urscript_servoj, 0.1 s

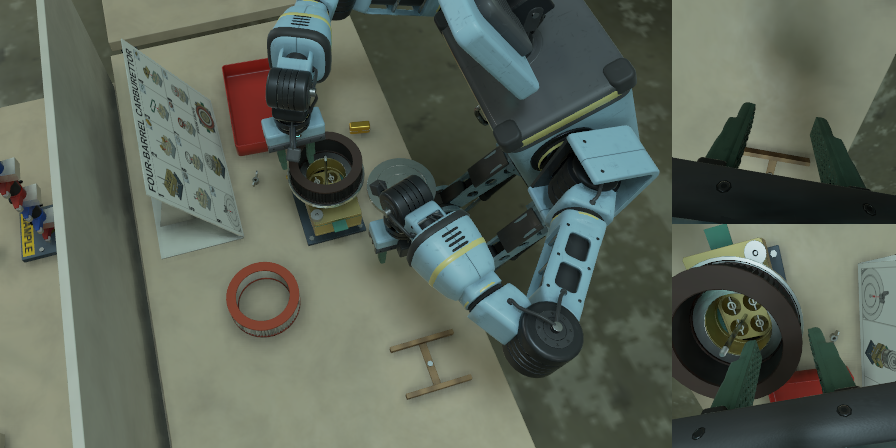R joints 137 8 -92 71 -74 95 -26, 549 -2 229, 0 1 -100, 100 0 0, 44. L joints 129 54 -91 127 99 -92 -18, 406 218 146, 0 -1 -100, -100 1 0, 52. Torso joints 371. Base. Camera 664 686 1236, -13 -46 -88, -96 28 -1
servoj([2.3860, 0.1346, -1.6065, 1.2479, -1.2906, 1.6571, -0.4518]) # right
rq_move(153) # right
servoj([2.2555, 0.9436, -1.5842, 2.2111, 1.7289, -1.6022, -0.3062]) # left
rq_move(136) # left
set_torso([0.371])
set_base([0.000, 0.000, 0.0000])

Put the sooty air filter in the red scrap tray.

servoj([2.3744, 0.1193, -1.6148, 1.2165, -1.3078, 1.6455, -0.4703]) # right
servoj([2.2554, 0.9438, -1.5840, 2.2122, 1.7292, -1.6015, -0.3054]) # left
set_base([0.000, 0.000, -0.0002])
